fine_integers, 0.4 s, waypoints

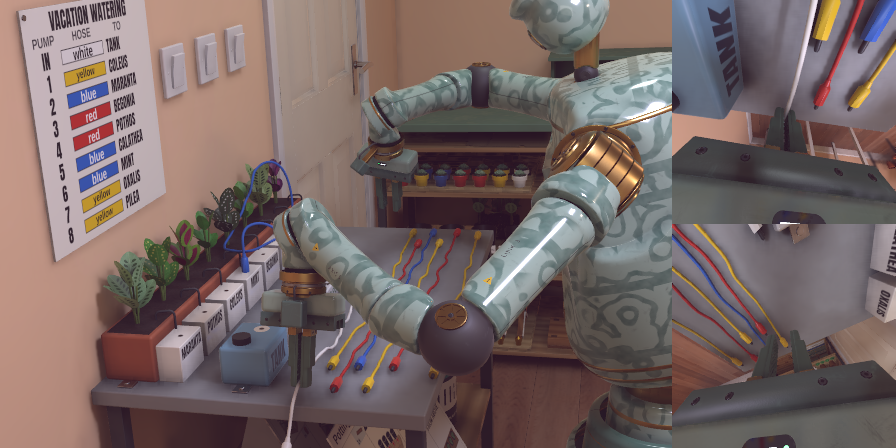R 515 -267 102, 6 -32 -95, 97 -20 12, 19. L 510 374 29, 2 27 -96, -100 8 0, 3. Base. Camera 106 1557 632, 26 -92 -29, -96 -26 -6
51458,-26697,10236,22151,17790,-2312,1900,51010,37423,2903,-19915,21531,2751,350,0,0,0

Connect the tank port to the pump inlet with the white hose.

51446,-26707,10238,22151,17789,-2302,1900,51318,36033,9983,-19545,21208,3313,0,-2,0,1
